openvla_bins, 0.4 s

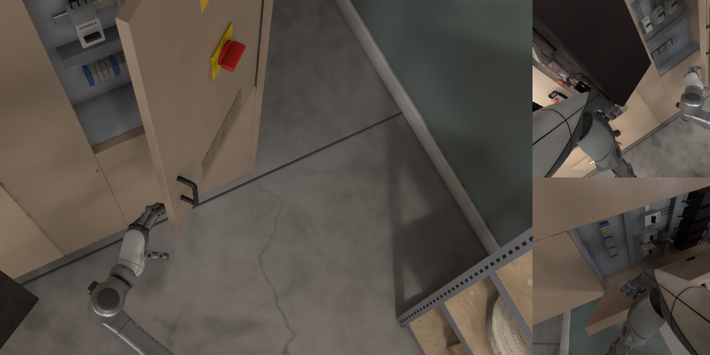R -257 133 1732, 56 -19 80, -3 -98 -21, 104, tips 9 -10 133, 25 112 135, 6 113 135, -12 112 132. L -502 373 1275, -5 34 94, 45 85 -28, 104, tips 9 10 133, 25 -112 135, 6 -113 135, -11 -113 131. Camera 2569, 5 -34 -94

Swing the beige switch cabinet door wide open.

177 150 120 132 84 164 255 128 128 128 128 128 128 128 128 128 129 130 127 128 128 128 128 128 128 255 128 128 128 128 128 128 128 128 128 128 128 128
